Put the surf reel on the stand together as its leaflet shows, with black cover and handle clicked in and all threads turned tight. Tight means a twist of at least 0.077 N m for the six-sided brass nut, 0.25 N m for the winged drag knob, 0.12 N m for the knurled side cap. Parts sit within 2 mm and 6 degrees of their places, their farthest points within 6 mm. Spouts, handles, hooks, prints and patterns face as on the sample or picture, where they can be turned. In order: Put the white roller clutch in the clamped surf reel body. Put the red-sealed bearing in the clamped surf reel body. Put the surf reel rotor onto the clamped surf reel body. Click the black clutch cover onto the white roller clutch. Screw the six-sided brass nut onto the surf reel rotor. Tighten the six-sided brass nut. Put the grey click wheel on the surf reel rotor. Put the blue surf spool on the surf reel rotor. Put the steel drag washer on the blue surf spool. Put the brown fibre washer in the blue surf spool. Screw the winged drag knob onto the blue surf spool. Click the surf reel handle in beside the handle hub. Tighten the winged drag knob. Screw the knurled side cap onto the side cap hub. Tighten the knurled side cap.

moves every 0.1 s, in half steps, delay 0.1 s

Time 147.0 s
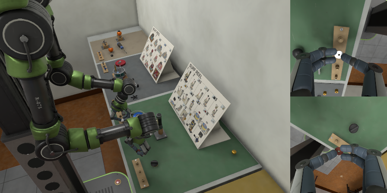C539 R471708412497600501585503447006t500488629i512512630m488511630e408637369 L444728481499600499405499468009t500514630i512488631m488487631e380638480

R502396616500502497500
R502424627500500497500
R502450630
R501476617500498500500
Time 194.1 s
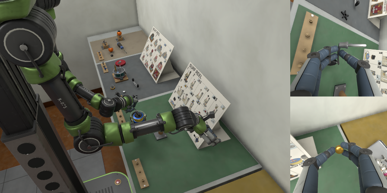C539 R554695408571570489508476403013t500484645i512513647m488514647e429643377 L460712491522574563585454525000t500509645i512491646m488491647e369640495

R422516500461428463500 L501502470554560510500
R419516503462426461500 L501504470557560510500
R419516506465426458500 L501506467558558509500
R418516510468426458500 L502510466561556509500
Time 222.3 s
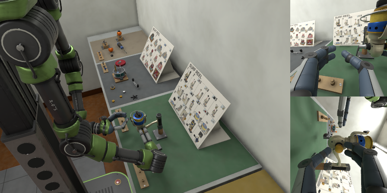C539 R478713440468499595473404490031t500474645i512522646m488521646e422643375 L451711469585499552551521417014t500516645i512485647m488485647e384639506

Rt500504500i500498500m500498500
Rt500501501i500499500m500499500
Rt500504501
Rt500503499i500496499m500496499
R497500500t500506500i500495500m500495500
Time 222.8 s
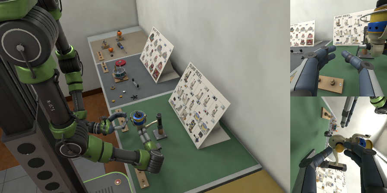C539 R478713440469500595468406490027t500476646i512520647m488520647e421643375 L451711469585499552551521417014t500516645i512485647m488485647e384639506

R497500503t500505500i500495500m500495500
Ri500496500m500496500
Rt500505500i500495500m500495500
R497500500501500499500t500505500i500500499m500495500
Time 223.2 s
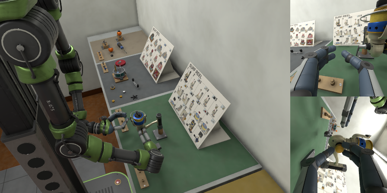C539 R478713440469500595468406490017t500482646i512516647m488515647e421643375 L451711469585499552551521417014t500516645i512485647m488485647e384639506

Rt500505500i500501500m500500499
Rt500506498i500494498m500495498
Rt500515493i500485495m500487495
Rt500518490i500482493m500484493
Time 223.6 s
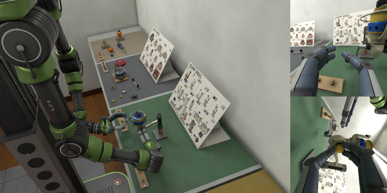C539 R478713440469500595468406489013t500485646i512516646m488514646e421643375 L451711469585499552551521417014t500516645i512485647m488485647e384639506

R499500499499500501500i500484494m500486494
R499502499495500514500t500518492i500484494
R497502497491500527500t500520491i500482493m500485494
R497502497487500540500
R497500497484500543500t500519491i500483493m500486494
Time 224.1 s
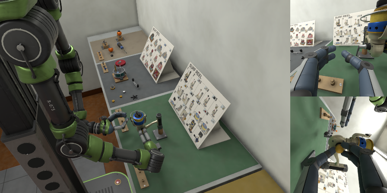C539 R478713441469500595477403492010t500486644i512514646m488512646e423643376 L451711469585499552551521417014t500516645i512485647m488485647e384639506

R497500497484498546500t500521490i500481492m500483493
R497500497485498544500t500524488i500479491m500481492
R497500497485500544500t500525487m500480491
R497500497485500544500
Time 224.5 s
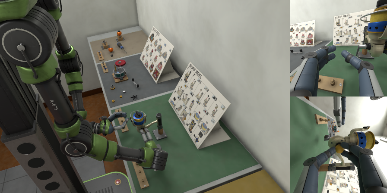C539 R477713441468500595502400500010t500486644i512513646m488512646e427643376 L451711469585499552551521417014t500516645i512485647m488485647e384639506

R497500497488500533500
hold
hold
hold
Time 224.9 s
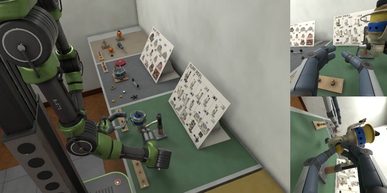C539 R477713441469500595520402506010t500486644i512513646m488512646e430643377 L451711469585499552551521417014t500516645i512485647m488485647e384639506

R499500499495500514500
R497500497491500527500
R497500497487500540500
R499500499487500543500
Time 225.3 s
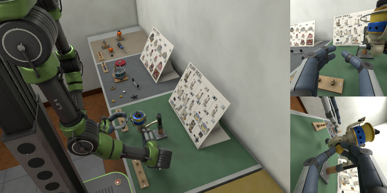C539 R477713440469500595528404509010t500486644i512513646m488512646e432642377 L451711469585499552551521417014t500516645i512485647m488485647e384639506

R499500499485500544500
R500500497485500541500
R501500499487500534500i500482492m500477489
R501500499491500524500
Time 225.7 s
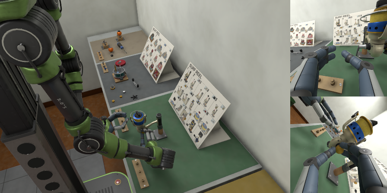C539 R477713440469500595550415516009t500486644i512511646m488514647e438642378 L451711469585499552551521417014t500516645i512485647m488485647e384639506

R501500499493500519500
R503502500495500517500
R503502500495500517500
R503502500495500514500i500485492m500475488
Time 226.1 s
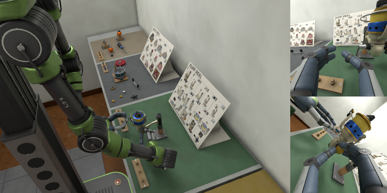C539 R476713440469500595559422519009t500486644i512510646m488515647e441641379 L451711469585499552551521417014t500516645i512485647m488485647e384639506

R503502500496500510500
hold
hold
hold
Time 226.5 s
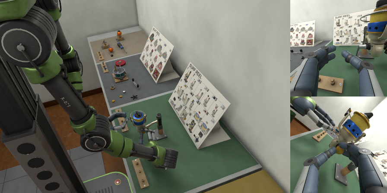C539 R476713440468500595563425521009t500486644i512510645m488515647e442641379 L451711469585499552551521417014t500516645i512485647m488485647e384639506

R504502499t500512495i500493497m500486495
Rt500499500i500499500m500499500
R506502497t500498500i500501500m500501500
R506502494t500497500i500503500m500502500
R507502487t500497500i500503500m500503500
R508498474t500493500i500509499m500507499
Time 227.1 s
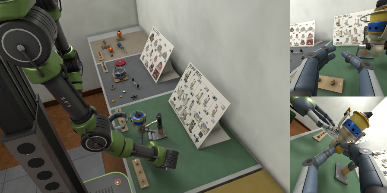C539 R477713440468500595564426521016t500483645i512514647m488517647e443641379 L451711469585499552551521417014t500516645i512485647m488485647e384639506

R498488453i500509499m500506499
R483478437t500496501i500508500
R473472430t500498501i500504501m500501500
R472472434
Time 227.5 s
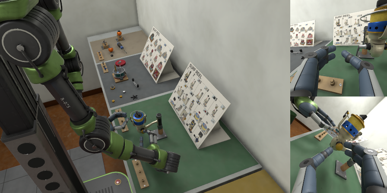C539 R477711432469500595564426521029t500477645i512523646m488523646e437642377 L452711469585499552551521417014t500516645i512485647m488485647e385639506

R476478450
R485486466i500499500
R491494480
hold
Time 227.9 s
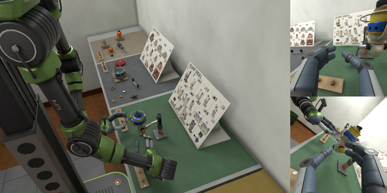C539 R473707424469500595563426521030t500476646i512523647m488523646e431643375 L451711469585499552551521417014t500516645i512485647m488485647e384639506

R497498497
hold
hold
hold
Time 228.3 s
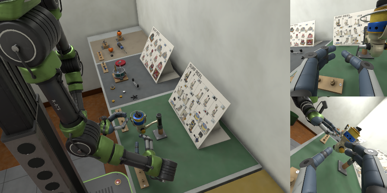C539 R473707423469500595563426521030t500476646i512523647m488523646e431643375 L451711469585499552551521417014t500516645i512485647m488485647e384639506

hold
hold
hold
hold
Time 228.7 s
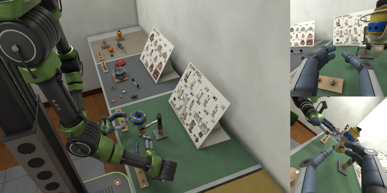C539 R473707423469500595564426521030t500476646i512523647m488523646e431643375 L451711469585499552551521417014t500516645i512485647m488485647e384639506

hold
hold
hold
hold
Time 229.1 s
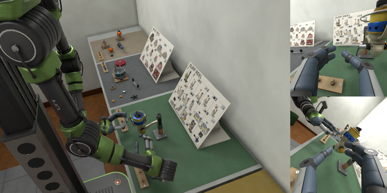C539 R473707423469500595563426521030t500476646i512523647m488523646e431643375 L451711469585499552551521417014t500516645i512485647m488485647e384639506

done
